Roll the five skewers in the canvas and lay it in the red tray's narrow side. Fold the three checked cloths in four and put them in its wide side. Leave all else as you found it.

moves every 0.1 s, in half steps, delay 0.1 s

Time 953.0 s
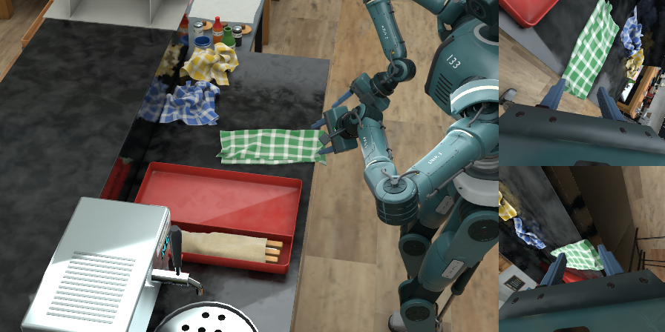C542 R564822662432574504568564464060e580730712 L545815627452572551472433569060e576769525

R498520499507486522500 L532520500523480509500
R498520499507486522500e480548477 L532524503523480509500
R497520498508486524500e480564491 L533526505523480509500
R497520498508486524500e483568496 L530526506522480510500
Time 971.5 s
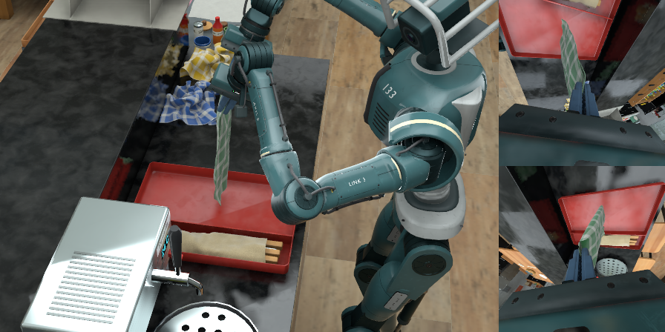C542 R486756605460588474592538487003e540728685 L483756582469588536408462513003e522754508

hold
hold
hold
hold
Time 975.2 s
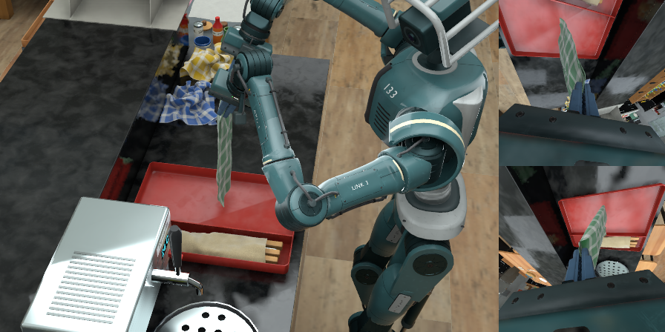C542 R486756603461590479592537487003e540726682 L483757580470586540408462513003e525756506

R494504484507504500500 L495512482506502499500
R494506484508502498500 L494512484506502499500
R494508484507502497500 L494514484507504497500
R493508488506504499500 L492514487507504497500
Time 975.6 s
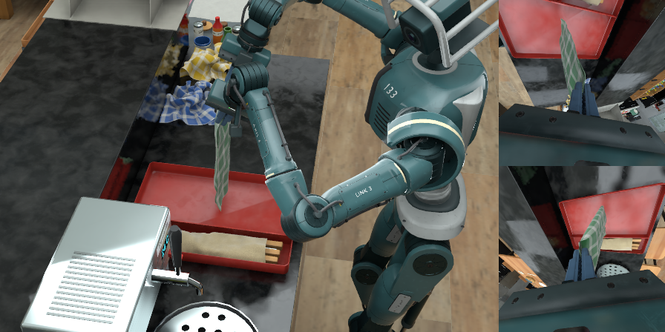C542 R485758599461591485592537487003e538725675 L482760576472585545408462513003e527760502

R495508494507504500500 L493514493506502499500
R494510498 L492514497504502501500
R492512502 L491516499
R488514504501500503500 L487516501501500503500
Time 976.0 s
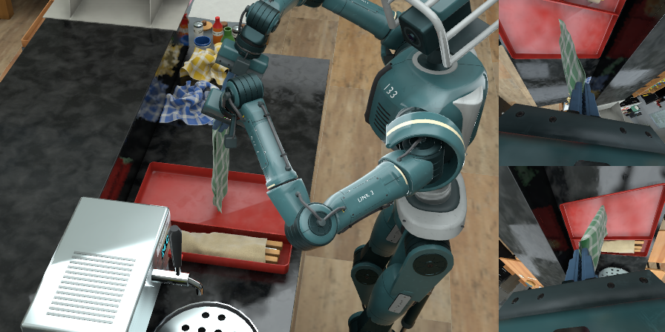C542 R484760598461591489592538487003e538725670 L481763575473583549408462514003e529763500

R485516504 L485518504
R483518503501500503500 L483518503501500503500
R481520504 L482518502
R481520504501500503500 L482520502501500503500
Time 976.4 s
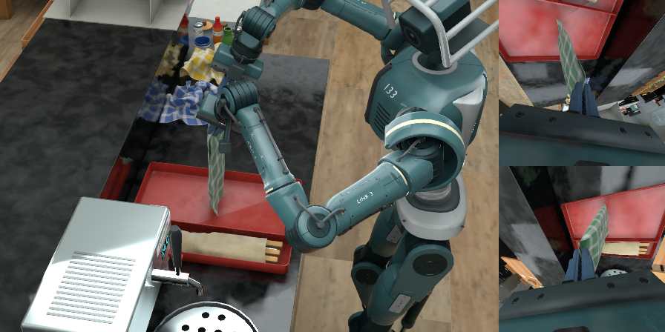C542 R481763598459591489591539487003e537727671 L478767576472582549409460513003e529765500

R481520504 L481520504
R481518504501500503500 L482518502501500503500
R481518504501500506500 L482518502499500504500
R481520504 L481520504499500504500
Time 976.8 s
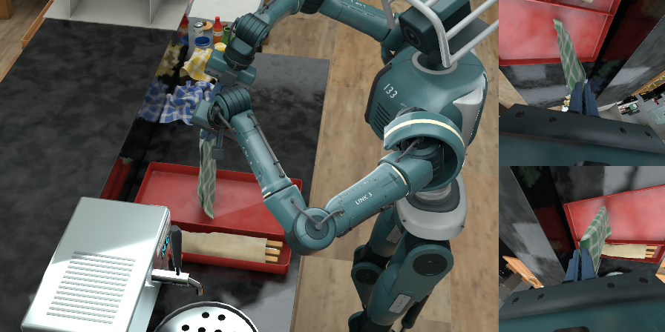C542 R477767599458590489590541487003e535730670 L473771576470582550410459513003e529767500

R479522505501502503500e498506499 L478520504501500503500
R478522504499502504500 L478520504502500504500
R478520504501500506500 L476522503501500506500
R476522503 L476522503501498506500
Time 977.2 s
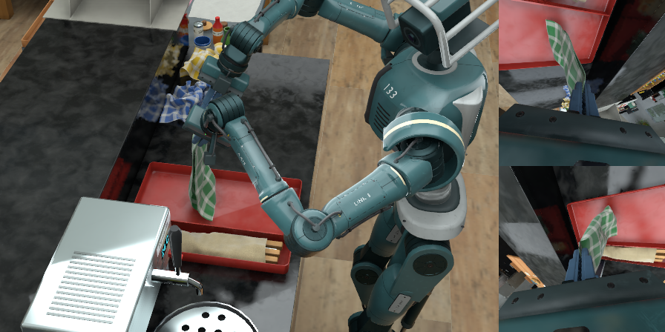C542 R471773600454588490589544487003e535732670 L468776577467580550411456513003e529769501

R475524505502500504500 L476522503
R475524505501500506500 L476522503499500504500
R475522505501500506500 L475522505501500506500
R475522505499500504500 L473522504501500506500
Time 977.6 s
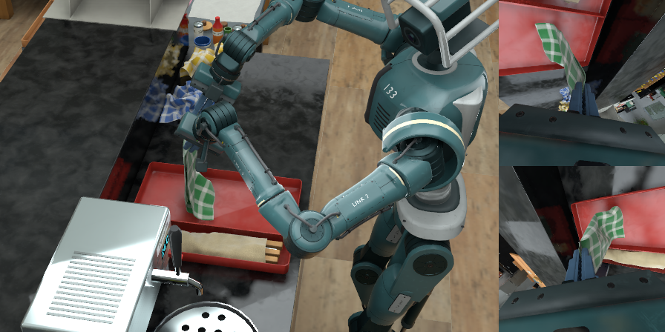C542 R466778601451587490587547488003e533735669 L463781578464579550413453513003e528772502

R473522504499500504500 L473522504
R472524505502500504500 L475524505501500503500
R474524506502500504500 L475524505501500506500
R475522505501500506500 L473522504501500506500
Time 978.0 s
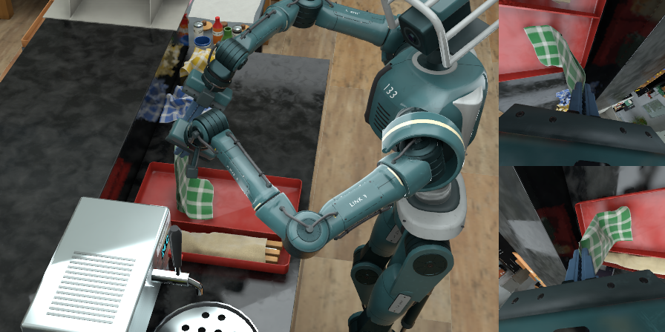C542 R460783602449586491586550488003e532739668 L457787579462578550414450513003e528774504

R475522505 L473520504501500506500
R475522505499500504500 L473522504
R475520505501500506500 L476522503501500503500
R475520505 L476520503501500506500
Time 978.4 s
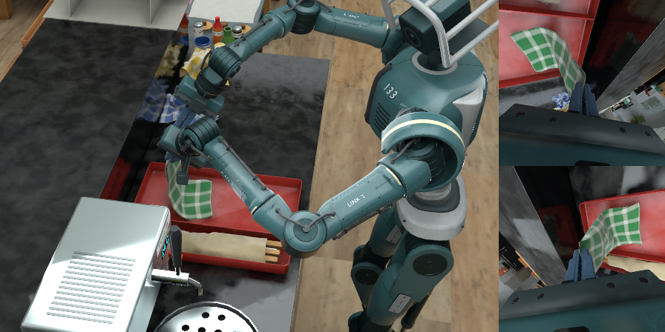C542 R454788602446584491584553488003e531742667 L451791579460576551416448513003e527777507

R475520505501500506500e497508491 L476518503
R478520504 L476518503499498504500
R478518504499502504500 L478518504501500506500
R479516505501502506500 L481518504501500506500
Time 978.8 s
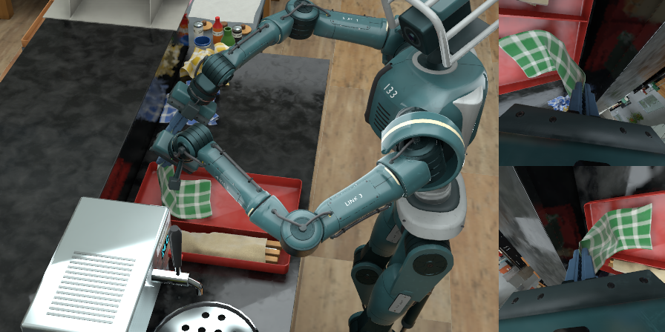C542 R449792603444582491582555488003e530745664 L446796580457575551418444512003e526778509

R481514504 L480516501
R482514502502500504500 L482514502501500503500
R483514503501500506500 L483512503501500506500
R483514503 L483512503
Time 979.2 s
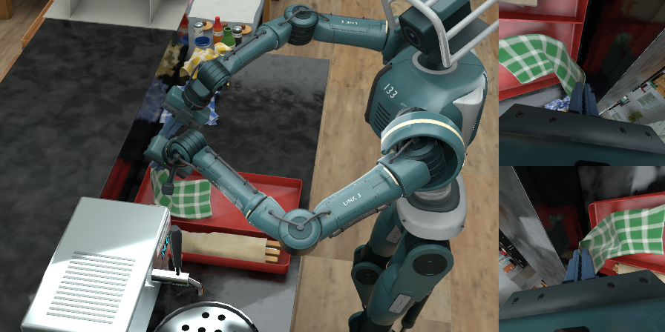C542 R445796604441580492581558488003e530748662 L442799581455573552419442512003e525780511

R483512503 L483512503501500503500
R483512503501500503500 L484512502501500503500
R486512503 L484510502
R486510503501500503500 L486510503501500503500
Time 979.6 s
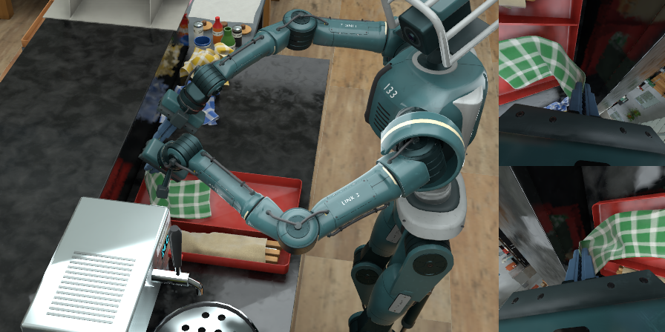C542 R441799604439579492579560489003e530750660 L438802581454572552421440512003e525781513

R486508503501500503500 L489508502
R489508502501500503500 L490508500501500503500
R492506502 L492504502
L494502501
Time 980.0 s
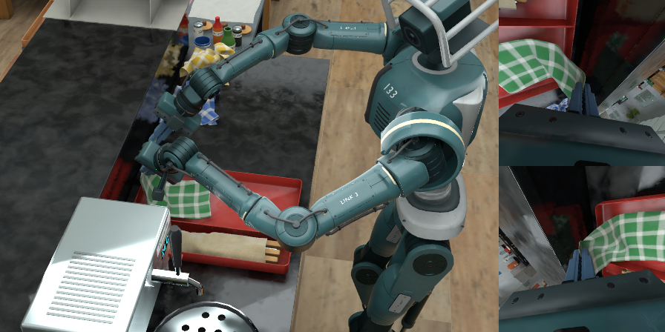C542 R439800605438578492578561489003e529752659 L435804582452571552422439512003e524782515

R500500500 L498500499
hold
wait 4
L502500501
hold
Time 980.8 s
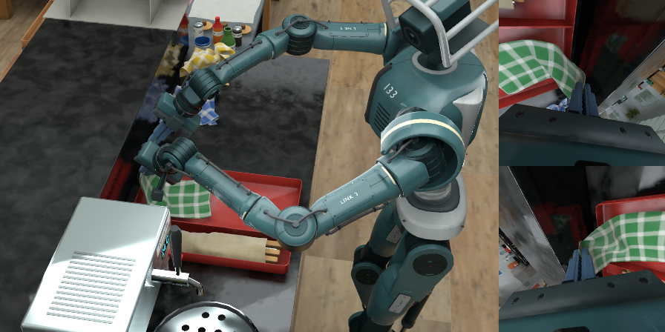C542 R438801605438578492578561489003e529753658 L435804582452571552422439512003e524782515

hold
hold
R511502498501498498500 L514502497497494501500
R524504497502496497500 L528506497494490498500e510494475
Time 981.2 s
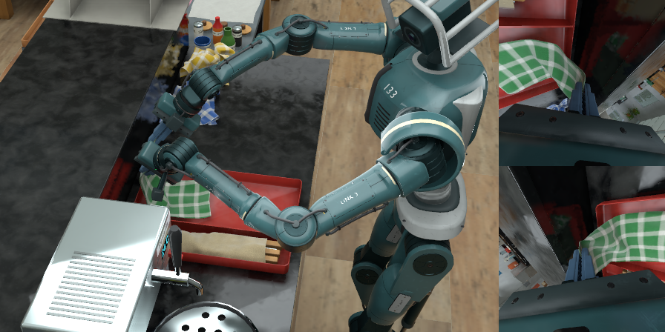C542 R439801605438578492578561489003e529753658 L435804582452571552422439511003e524782515

R533506498501494496500 L541506496493490496500e512496472
R537510496501494496500 L549506495493490496500
R541512494501494496500e502488526 L554512495493490496500
R542512495501496496500 L552510494493490496500
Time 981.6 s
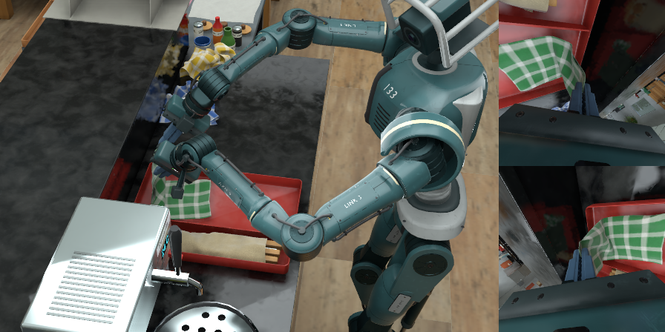C542 R446802604441580490580559493003e530752664 L445806581450575544420441508003e527782510

R541512496501496496500 L549510495493490496500
R537514496502494494500 L544512496495490497500
R533516498501494496500 L536514498498492496500
R531518497499494497500 L531516497499494497500
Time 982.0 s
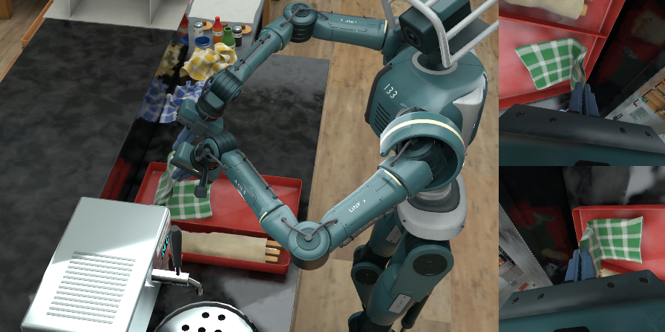C542 R455805603444582489583556496003e530750669 L455808580448577537418443504003e530783505

R528518497500494500500 L529516500498496499500
R527520499500494500500 L526516501500494500500
R526522501500496500500 L524520500500494500500
R524522500500496500500 L522522500500496500500
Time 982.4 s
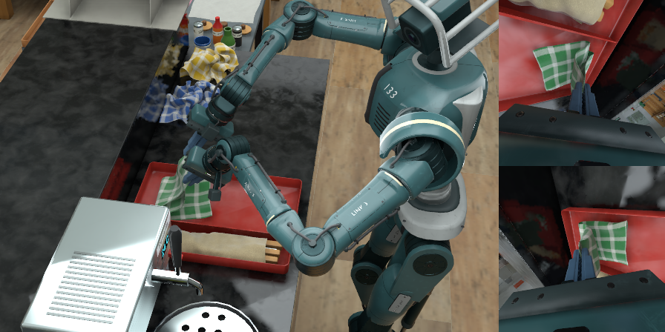C542 R461809603445582486583556500003e531751673 L461812580447578534417444500003e533784502

R523522499501494498500 L517520500500496500500
R518522498501494498500e502504508 L517520500500494500500
R516522498500496500500e501502506 L516518498
R516522498 L513520499
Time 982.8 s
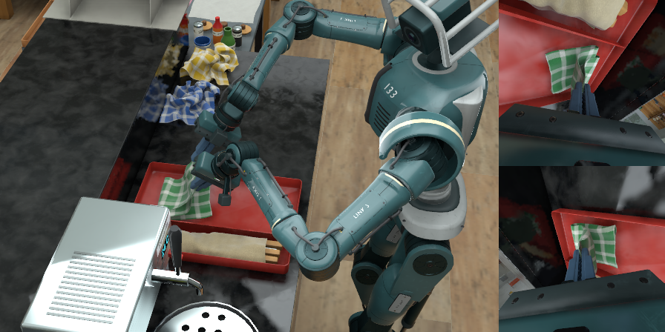C542 R466814603445582484583556503003e531752676 L465816580446578532417444497003e535787501

R514522500 L513520499
R513522499 L512520501
R513522499500498500500 L512520501501498498500
R510524500 L510520500
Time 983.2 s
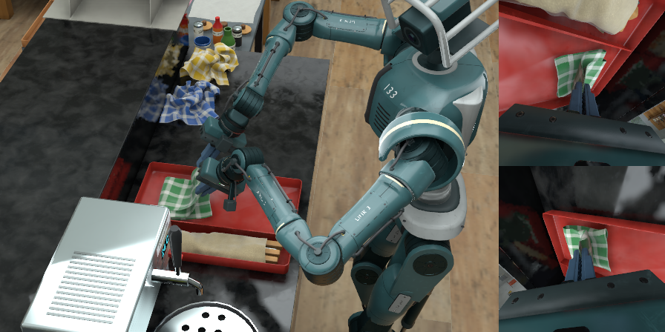C542 R469819603445582484583556503003e531754677 L468820580446578532417444497003e537788500

R509524501 L507520500
R507522500 L507520500
R506522499 L504520501
R504524498 L503522499
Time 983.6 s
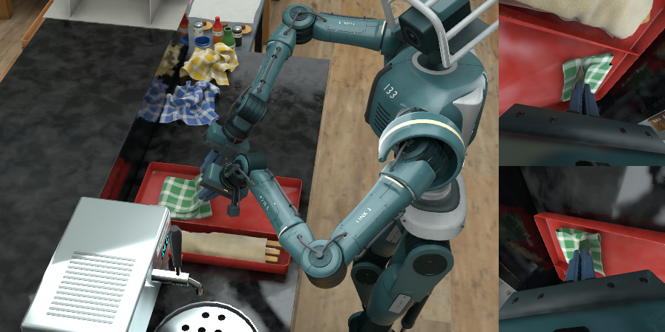C542 R471824603445582484583556504003e531757677 L470825580446578532417444496003e538790499

R503526499 L503524499
R502524501 L503522499
R502520501 L502518501
R502516501 L502514501
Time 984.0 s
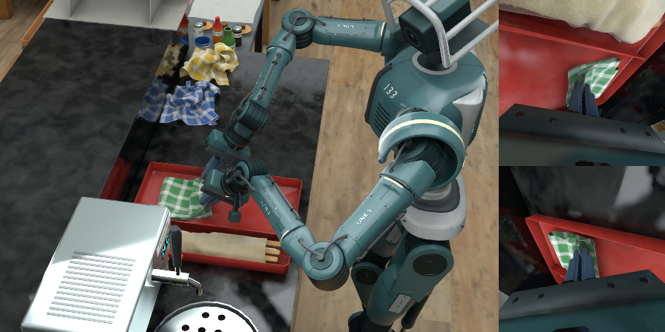C542 R471829603445582484583556504003e531760677 L470830580446578532417444496003e539792499

R500510500 L500508500
hold
hold
hold
R500498500500500500510 L500500500500500500510
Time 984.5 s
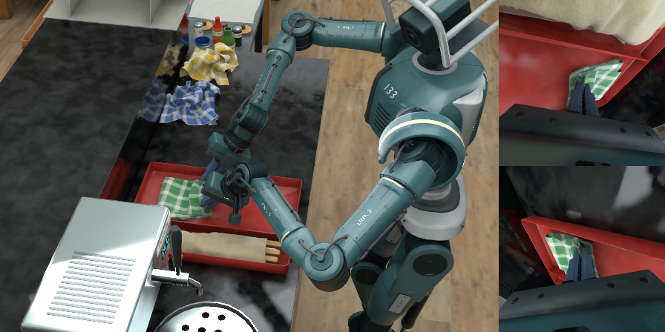C542 R471831603445582484583556504003e531761677 L470831580446578532417444496003e540793499

R497498501500500500508 L497498501500500500508
R494498501 L494498501
R493498500500500500505 L493498500500500500505
R496496499 L496496499
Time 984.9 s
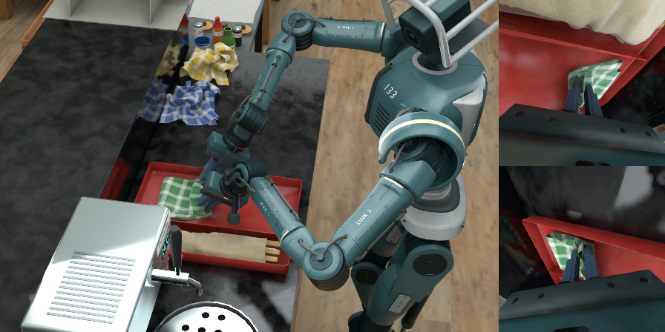C542 R471831603445582484583556504011e531761677 L470831580446578532417444496011e539793500

R498494499500500500504 L498494499500500500506
R502490501e501486503 L504492498
R508486503 L509488494
R517480504 L515480488
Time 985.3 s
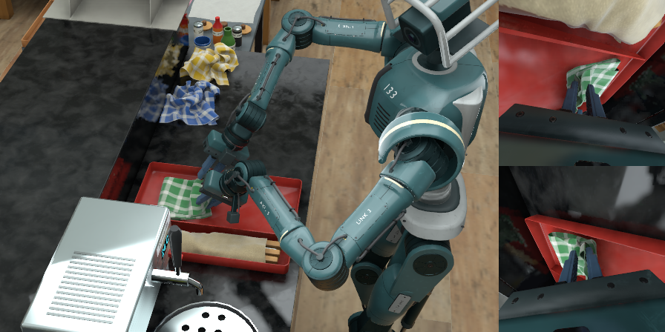C542 R470829603445582484583556504017e531760676 L470829580446578532417444496017e539792499

R521474505 L519474486
R520470506 L520472489
R518470505500500500503 L517472490500500500503
R512468503 L513470492
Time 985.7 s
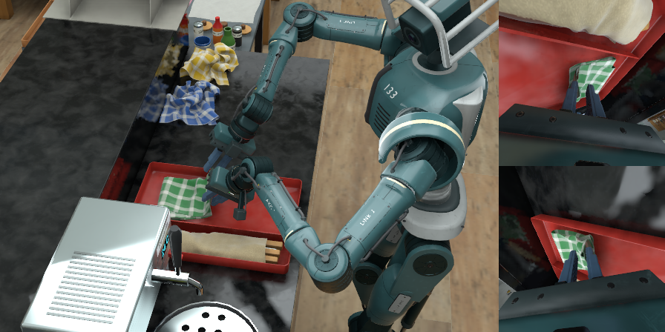C542 R475823604445582484583556504017e532756680 L474824577446578532417444496017e541790496

R509466501 L509466494
R508462503 L505462496
R508460503 L505462496
R506462502 L505462496
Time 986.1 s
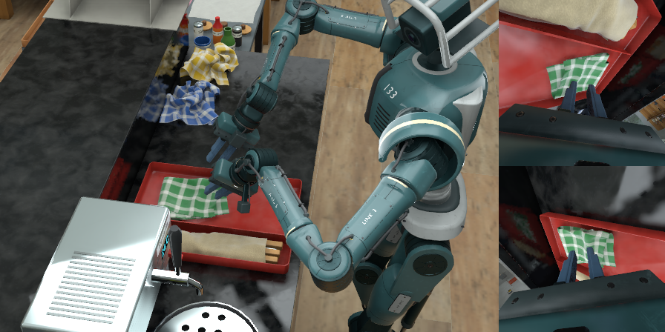C542 R477815605445582484583556504020e533752682 L476816576446578532417444496020e541787494

R504464501 L505464496
R504470501e505476506 L504468498
R503476502 L504476498
R502488501 L501488498
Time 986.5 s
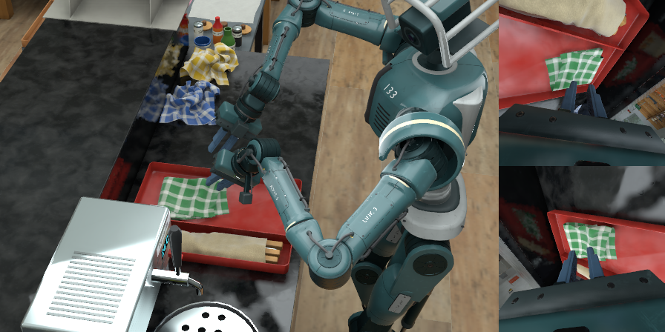C542 R478808605445582484583556504020e534747683 L477808575446578532417444496020e540784494

R500496500
hold
hold
R502498511498506496500 L503504502502484494505
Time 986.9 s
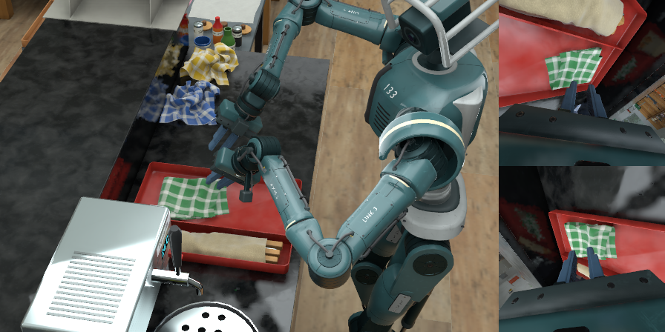C542 R478807605445582484583556504020e534746683 L477807575446578532417444496020e540783493

R506498523498512492500 L507506504503470488511
R507496532498516489500 L508508510503466485500
R509494537498516489500 L511512512504466483507
R511494544497516491500 L514514512504464483500e476504532
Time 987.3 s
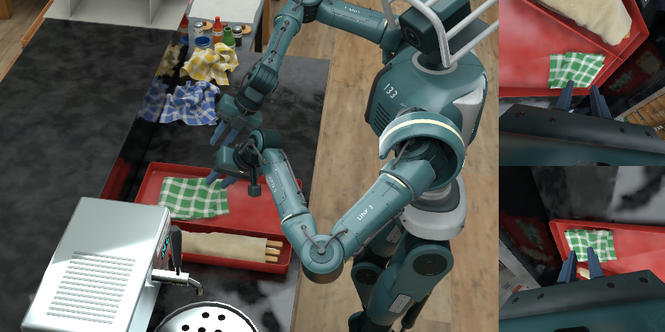C542 R479806610449585487586551495020e535746686 L478809577448582523415452477035e537785498

R512494549497516491500 L514512515504464483506e478506533
R513492552498516489500 L516512518506466485500
R513492555498516489500 L518516520506466485506
R512492557498516489500 L516516518504466483500
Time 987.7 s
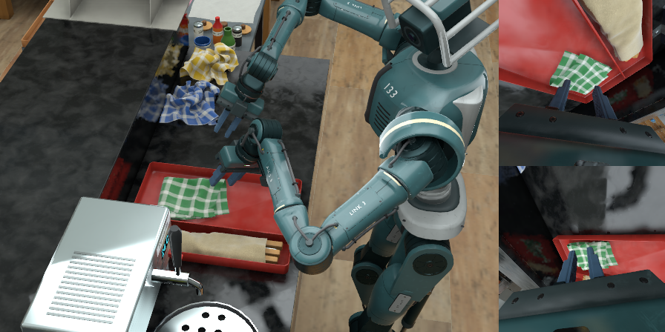C542 R482804622455589492588544483020e538744693 L482812580453587513420464453047e532787505

R512492557498516489500 L518516520504466483506
R512492557497516491500e524490533 L520516521503464485500
R512494557498516492500 L518516520503466485506
R513494555498516489500 L516518518506466485500e485496529
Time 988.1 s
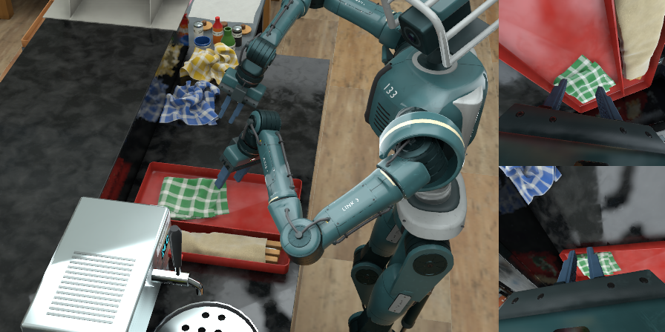C542 R484803634460592495589537472020e543743701 L486816585462592504432475431059e528790514

R511494551498516489500 L516518516506466485505e483478518
R511496548500516490500 L514516515504466483500e481470514
R511500544498516489500 L513518513504466483506e486482517
R509502540497516491500 L511518512506466485500e489486512
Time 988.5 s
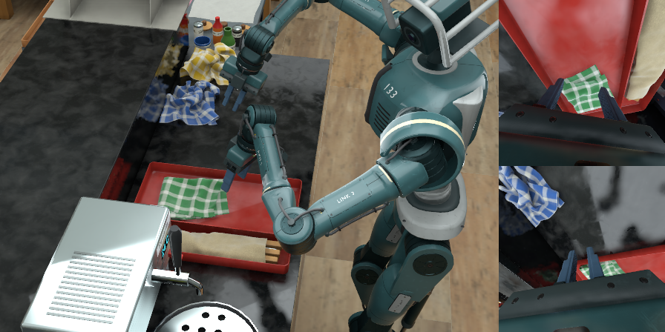C542 R487802646468595498587529460020e547743707 L489819589473596499450485415070e524787519

R507502539498514492503 L510516510506466485500e491490513
R509500537500514490500 L505514506505468486500e495500514
R509500537500514490500 L504516505505472486500e498502511
R509500537497514491500 L504518505503474488500e499504509
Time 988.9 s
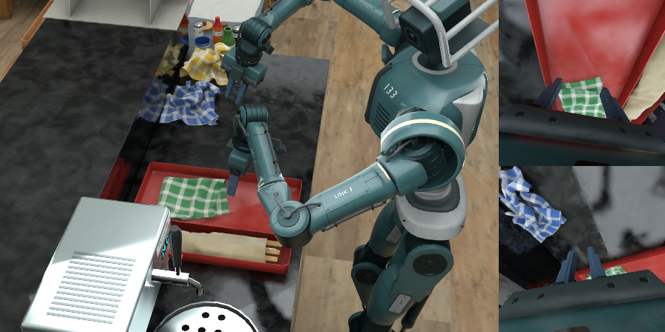C542 R488802654474597500584522450023e551743711 L491823591484599498472493404072e522786522

R509500537497514491504 L504518505503474488503e500508510
R507500536498514492500 L504518505503474488500
R508502534498514492503 L504518505505476489504
R508502534498514492500 L505516503505476489500
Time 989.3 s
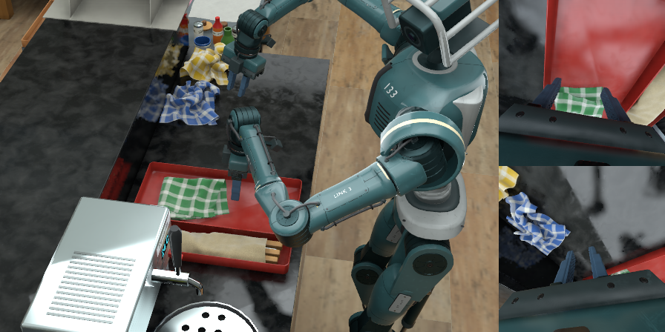C542 R490802662481598501579516441030e554743715 L492827592494600498491498400076e522787525

R506500533498514492500 L503516502502476489500
R507500532498516492500 L502516501502484494500
R507500529497516491504 L500516500
R508500527498514489500 L498514499500500500500
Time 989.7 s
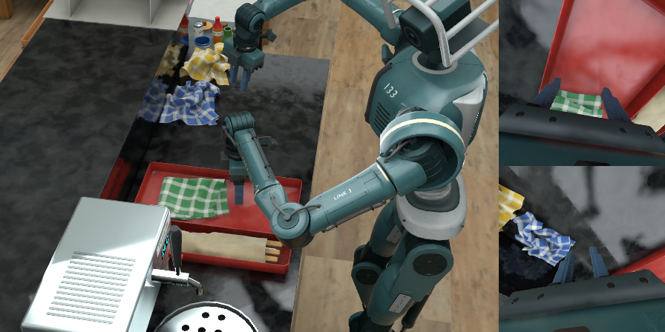C542 R492802670488599501573510432034e556744717 L492831592500600500505500400076e523790526

R508500524498512492500 L500514500
R506502523498514492500 L499514502
R505500521498514492504 L499514502
R506500516498514492500 L498510499
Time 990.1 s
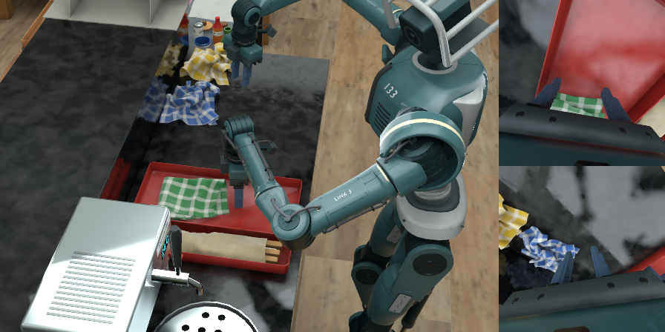C542 R493802675495600501566504425038e557745718 L492834592500600500505500400076e524791526

R504500512498514492500 L498508499
R503500507499508494500
R501500503499502497500
hold
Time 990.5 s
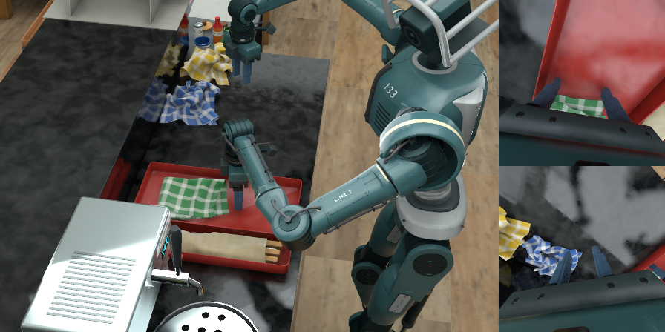C542 R494802677500600500560500420038e557745718 L492835592500600500505500400076e524792526

hold
L500500500
L500502500
hold
L498504499
hold
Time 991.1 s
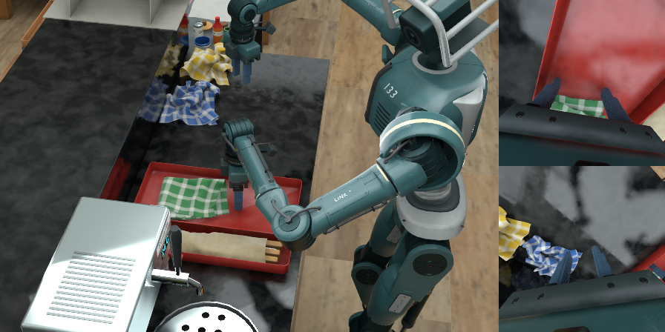C542 R494802677500600500560500420038e557745718 L492836592500600500505500400076e524792526

L500502500
L500502500
hold
hold
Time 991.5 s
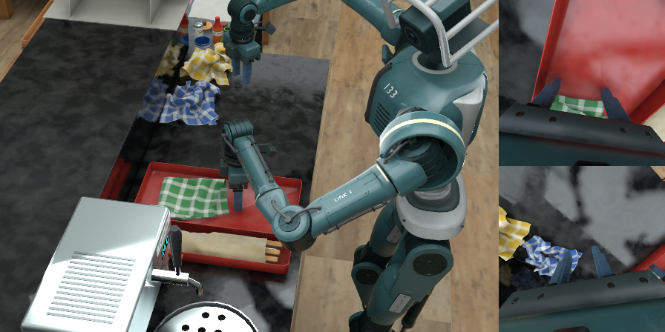C542 R494802677500600500560500420038e557745718 L492836592500600500505500400076e524792526

hold
L497500501
L493500500
L490500500
L488500499
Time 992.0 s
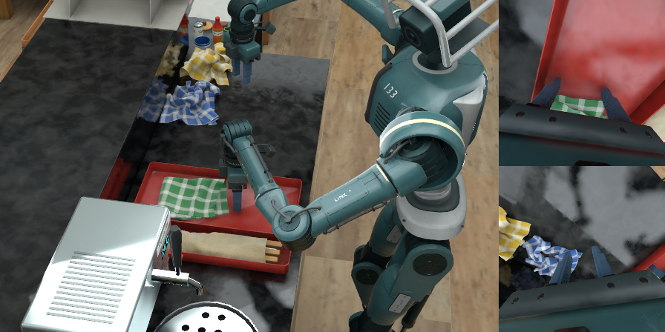C542 R494802677500600500560500420038e557745718 L491836592500600500505500400076e524792526

L488498499
L488498499
L486500500
L486500500
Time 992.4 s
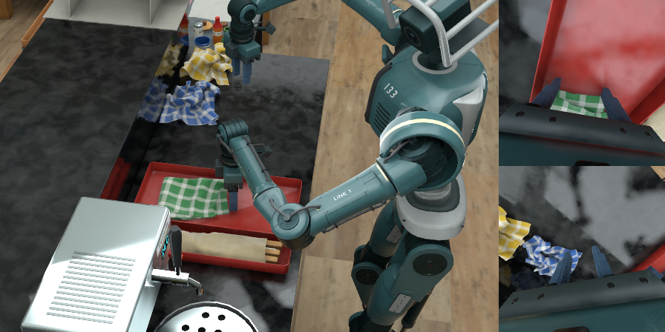C542 R494802677500600500560500420038e557745718 L489836592500600500504500400076e524792527

L486500500
L486500500
L486500500
L487500498
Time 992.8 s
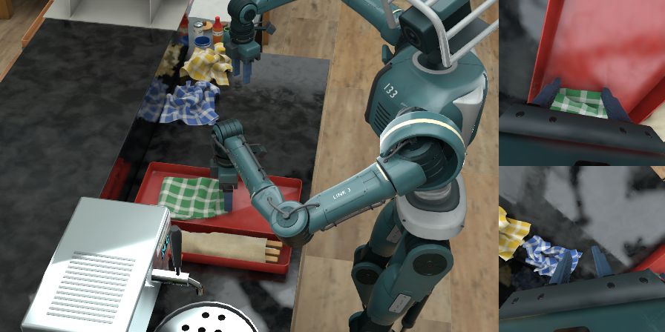C542 R494802677500600500560500420038e557745718 L485836592500600500504500400076e523791528

L487500498
L486500500
L486500500
L487500501
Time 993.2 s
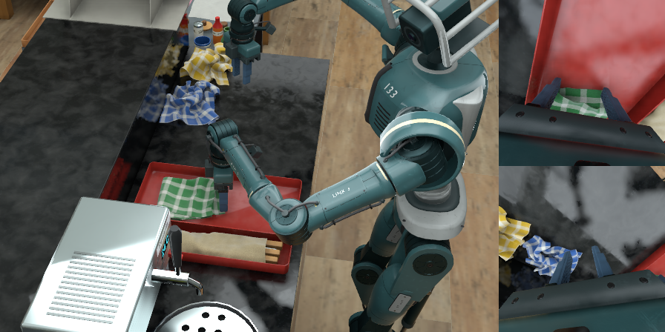C542 R494802677500600500560500420038e557745718 L482836591500600500505500400076e522790529

L488500499
L488500499
L488502499
L491502499
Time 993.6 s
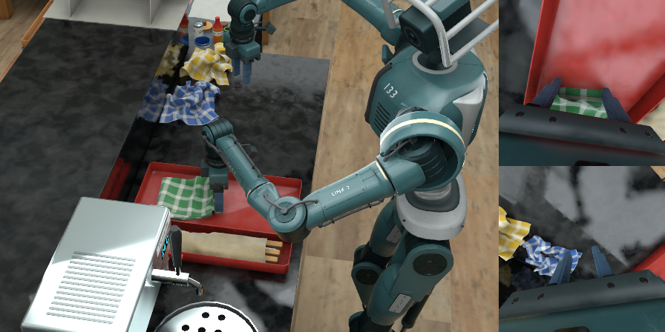C542 R494802677500600500560500420038e557745718 L480836591500600500505500400076e522790530

hold
hold
L500500500
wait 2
L504500501
L509498501
